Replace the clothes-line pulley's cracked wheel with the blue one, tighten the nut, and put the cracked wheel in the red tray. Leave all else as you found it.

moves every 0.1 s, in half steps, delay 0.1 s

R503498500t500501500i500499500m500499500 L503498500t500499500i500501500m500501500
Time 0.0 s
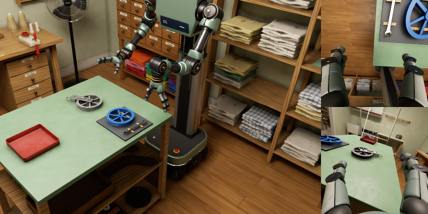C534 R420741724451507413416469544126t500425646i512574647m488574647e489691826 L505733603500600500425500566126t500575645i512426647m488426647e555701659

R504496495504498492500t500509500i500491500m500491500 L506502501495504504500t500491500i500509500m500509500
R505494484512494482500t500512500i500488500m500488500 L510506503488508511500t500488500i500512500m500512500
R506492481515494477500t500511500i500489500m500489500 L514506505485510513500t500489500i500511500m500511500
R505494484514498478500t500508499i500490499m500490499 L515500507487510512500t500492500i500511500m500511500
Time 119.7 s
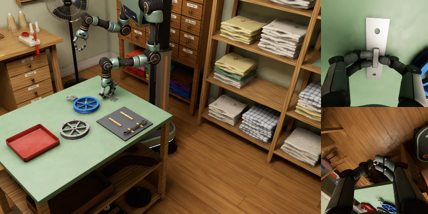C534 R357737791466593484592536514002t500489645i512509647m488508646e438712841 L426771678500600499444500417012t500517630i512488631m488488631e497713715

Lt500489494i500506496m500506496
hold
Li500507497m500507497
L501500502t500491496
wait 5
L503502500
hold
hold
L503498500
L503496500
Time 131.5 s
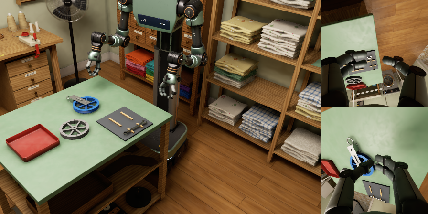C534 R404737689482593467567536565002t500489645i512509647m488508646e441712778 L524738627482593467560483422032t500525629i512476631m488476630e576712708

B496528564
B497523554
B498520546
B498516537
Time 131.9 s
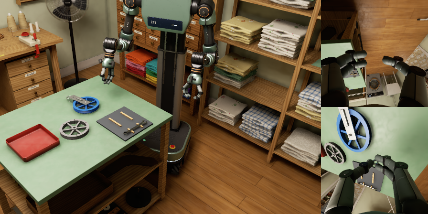C534 R429737667488593465554536576002t500489645i512509647m488508646e450712760 L559738627489593464573483434032t500525629i512476631m488476630e595711717

B499511526
B499506514
hold
hold
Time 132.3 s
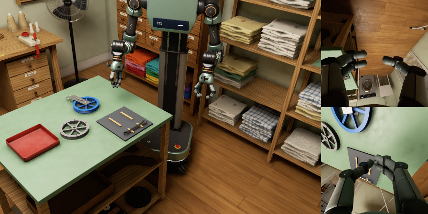C534 R442737658491593464547536580002t500489645i512509647m488508646e454712753 L574738629491593463578483440032t500525629i512476631m488476630e602712722

hold
hold
hold
R477498492506502498500
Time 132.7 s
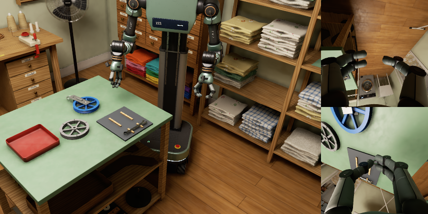C534 R441737658491593464548536580002t500489645i512509647m488508646e454712753 L574738630492593463578483440032t500525629i512476631m488476630e602712722

R446500480514502495500
R411504466523504494500
R391512458529506492500
R386518454530508491500
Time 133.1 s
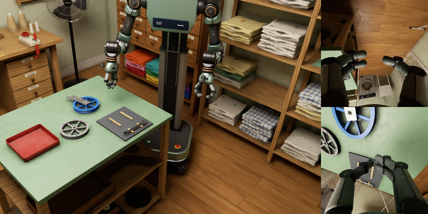C534 R431738654493596472550527582002t500489645i512509647m488508646e442709745 L574738630492593463578483440032t500525629i512476631m488476630e602712722

R391526458529506492500
R408534465525506494500
R420544471522504496500
R447544481513502498500
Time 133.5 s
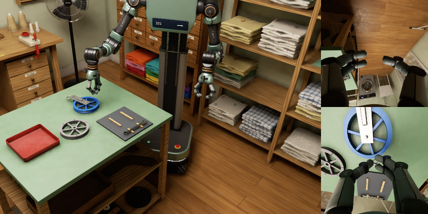C534 R409744646499600493555506583002t500489645i512509647m488508646e430700725 L574738629492593463578483440032t500525629i512476631m488476630e602712722

R474540492506502501500
R494526499
hold
hold
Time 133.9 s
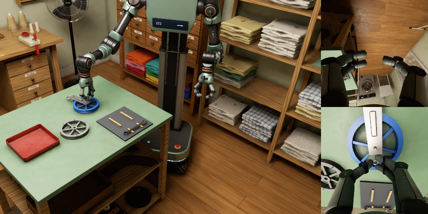C534 R401752643500600500556500583002t500489645i512509647m488508646e430697717 L574738629492593463578483440032t500525629i512476631m488476630e602712722

hold
hold
hold
hold
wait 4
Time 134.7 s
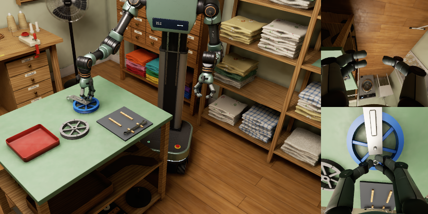C534 R401752643500600500556501583002t500489645i512509647m488508646e430697717 L574738629492593463578483440032t500525629i512476631m488476630e602712722

hold
R500498500
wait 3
R491500509
R480504517
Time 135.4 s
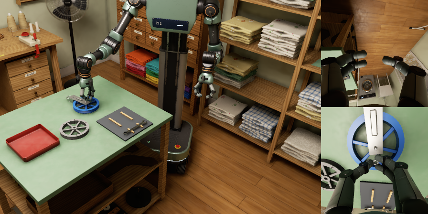C534 R401752643500600500556501583002t500489645i512509647m488508646e430697717 L574738629492593463578483440032t500525629i512476631m488476630e602712722

R475508520
R478508518
R487510512
R495512506
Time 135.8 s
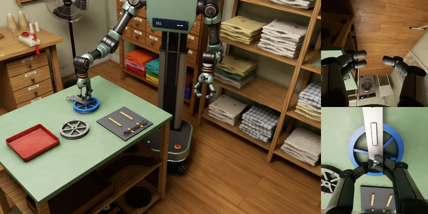C534 R396754646500600500556500583002t500489645i512509647m488508646e428696719 L574738630492593463578483440032t500525629i512476630m488476630e602712722

hold
hold
hold
R501500502
hold
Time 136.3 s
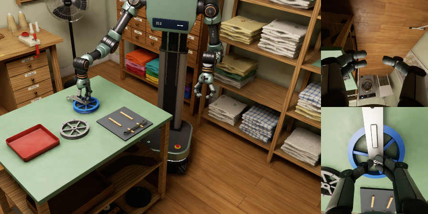C534 R396756646500600500556501583002t500489645i512509647m488508646e427696720 L574738629492593463578483440032t500525629i512476631m488476630e602712722

R501502502
hold
R501500502
R501500502
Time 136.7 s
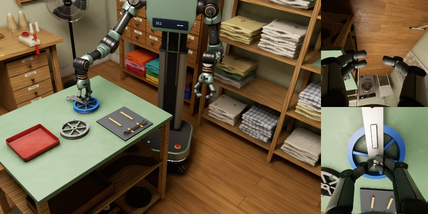C534 R396757646500600500556500583002t500489645i512509647m488508646e428696720 L574738629492593463578483440032t500525629i512476631m488476630e602712722

R501502502
hold
R501500502
R501502502
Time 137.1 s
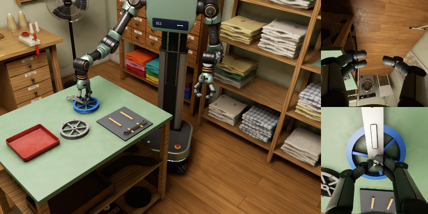C534 R396757646500600500556500583002t500489645i512509647m488508646e428696720 L574738629492593463578483440032t500525629i512476630m488476630e602712722

R501504502
R501504502
R501504502
hold
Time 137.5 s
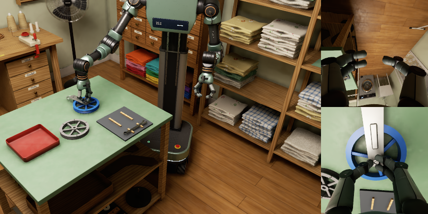C534 R396758646500600500556500583002t500490645i512509647m488508646e428697720 L574738629492593463578483440032t500525629i512476631m488476630e602712722

R501500502t500504498i500495498m500496499
R501500502
R501502502
hold
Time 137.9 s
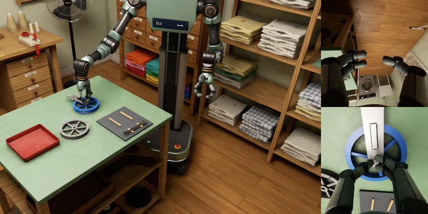C534 R396759646500600500556501583002t500489645i512508647m488508646e428697719 L574738630492593463578483440032t500525629i512476631m488476630e602712722

R501498502
hold
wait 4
R498498501500526500500
R498498501500556500500
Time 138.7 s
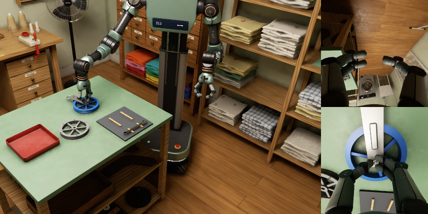C534 R396759646500600500556501583002t500489645i512508647m488508646e428697719 L574738629492593463578483440032t500525629i512476631m488476630e602712722

R498498501500586500500
R497498502500608500500
R498498504500620500500
R500500503500620500500
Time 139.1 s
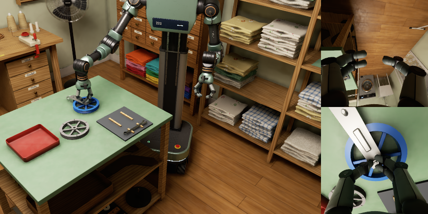C534 R396759646500600500592500540002t500489645i512508647m488509647e428696719 L574738630492593463578483440032t500525629i512476631m488476630e602712722

R501500504500622500500
R502498506500622500500
R502498506500620500500
R504498505500620500500t500504499i500497499m500495498
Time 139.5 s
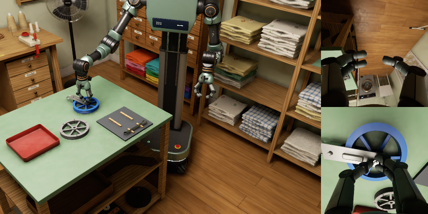C534 R396759647500600500590500456002t500489645i512508647m488508647e428696720 L574738630492593463578483440032t500525629i512476631m488476630e602712722

R504498505500622500500
R504498505500622500500
R504498502500622500500
R504500502500622500500
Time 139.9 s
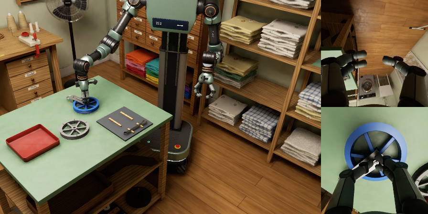C534 R396759647500600500525500403002t500490645i512508647m488508647e428697720 L574738629492593463578483440032t500525629i512476630m488476630e602712722

R504500502500622500500
R506498501500622500500
R504498499500624500500
R504498499500622500500
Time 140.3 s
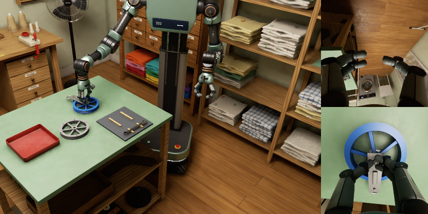C534 R397759647500600500442500418002t500490645i512508647m488508646e428697720 L574738629492593463578483440032t500525629i512476631m488476630e602712722

R502498499500622500500
R502498499500622500500
R502498499500620500500
R502498499500622500500
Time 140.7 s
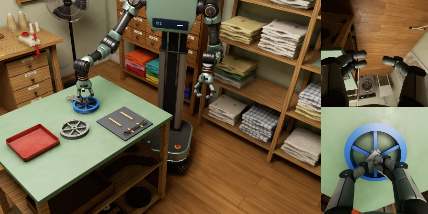C534 R397759647501600500400501490002t500489645i512508647m488508646e428697720 L574738629492593463578483440032t500525629i512476631m488476630e602712722

R499498498500620500500
R499498498500622500500
R499498498500622500500
R499498498500622500500
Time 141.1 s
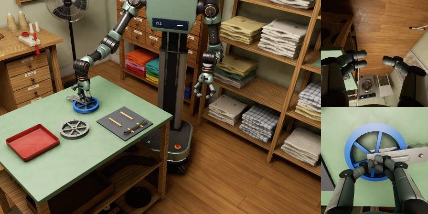C534 R397759646501600500429501570002t500489645i512508647m488508646e428697719 L574738629492593463578483440032t500525629i512476631m488476630e602712722

R498498501501624502500
R498498501501614502500
R498498501500574500500
hold
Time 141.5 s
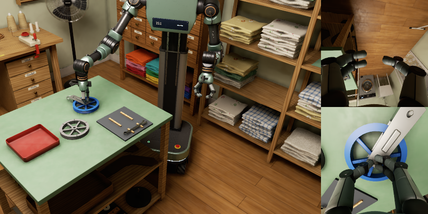C534 R396759646500600500506500600002t500489645i512508647m488508646e428696719 L574738629492593463578483440032t500525629i512476630m488476630e602712722

hold
hold
R501498502t500502499i500498500m500497499
R501496502500494500500t500501500i500499500m500499500
R502496503500486500500t500498500i500502500m500502500
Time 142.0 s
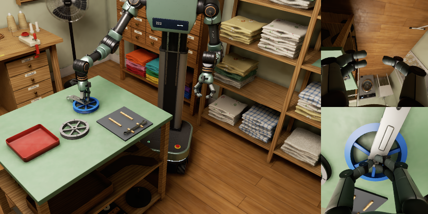C534 R396759646500600500518500598002t500489645i512508647m488508647e428696719 L574738629492593463578483440032t500525629i512476631m488476630e602712722

R502496503498472501500t500497500i500503500m500503500
R502496503498438501500t500496500i500504500m500504500
R502496503500402500500m500504500
R502496503500386500500t500499500
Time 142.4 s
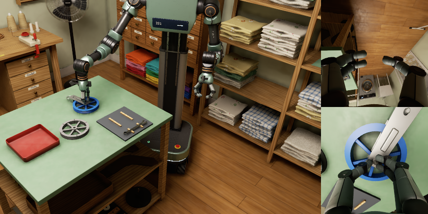C534 R396759646500600499495501600008t500486645i512511647m488511647e428697720 L574738629492593463578483440032t500525629i512476631m488476630e602712722

R502496503500382500500i500503500m500502500
R502498503500382500500i500502499
R502498503500382500500
R502498503500380500500t500499500
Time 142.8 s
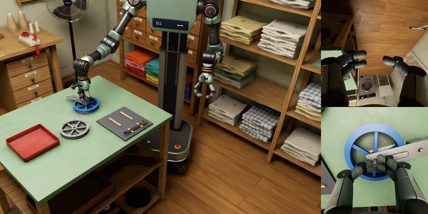C534 R397758646500600500423500564012t500485645i512514647m488514647e428697720 L574738629492593463578483440032t500525629i512476631m488476630e602712722

R502498503500380500500
R502498503500382500500
R501498504499380498500
R501498504499382498500
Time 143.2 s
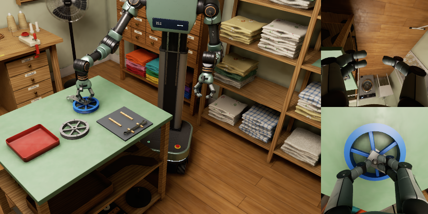C534 R397759647500600500401501484013t500484645i512514646m488514647e428697720 L574738629492593463578483440032t500525629i512476631m488476630e602712722

R500498503500382500500
R500498503500382500500
R500496503500382500500
R500496503500382500500
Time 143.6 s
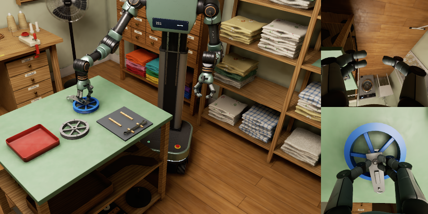C534 R397759647501600501447501415013t500484645i512515646m488514647e428697720 L574738630492593463578483440032t500525629i512476631m488476630e602712722

R498498501500382500500
R500498500500380500500
R500498500499382498500
R500498500499382498500
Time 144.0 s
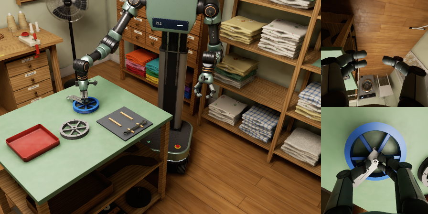C534 R396759647500600501528501404013t500484645i512515646m488514647e428696719 L574738629492593463578483440032t500525629i512476631m488476630e602712722

R498498501500380500500
R501498502498380501500
R501498502498382501500
R500498500500382500500
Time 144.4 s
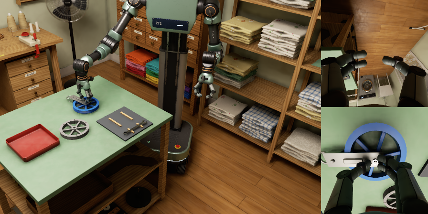C534 R396759647500600501591500458013t500484645i512515646m488514647e428696719 L574738629492593463578483440032t500525629i512476630m488476630e602712722

R500498500500380500500
R502500499500382500500
R503500500500382500500
R503498500500382500500
